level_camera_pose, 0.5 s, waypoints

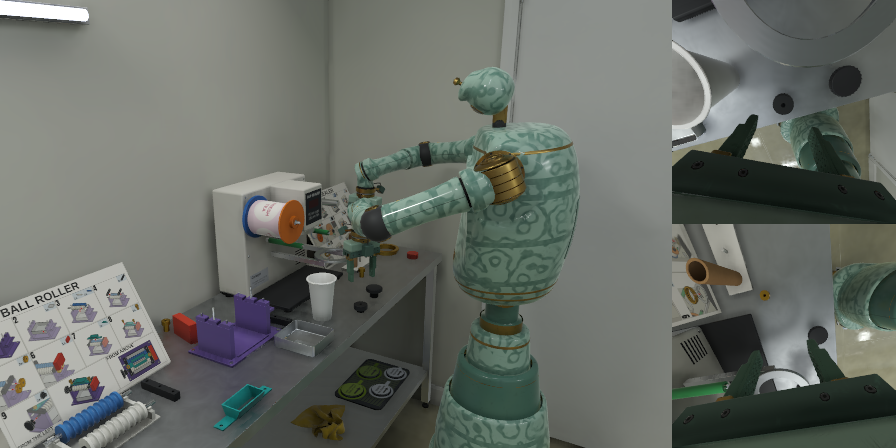R 93 544 1788, -5 100 1, 87 5 -49, 62. L 77 634 1574, 0 100 0, 86 0 51, 70. Base. Camera 1520, 0 28 96, 100 1 0
R523636697495600501587505451062 L519658643500600500586500551070 B500500500

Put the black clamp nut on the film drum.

R524636698498600499587501451062 L519677643500600500586500551070
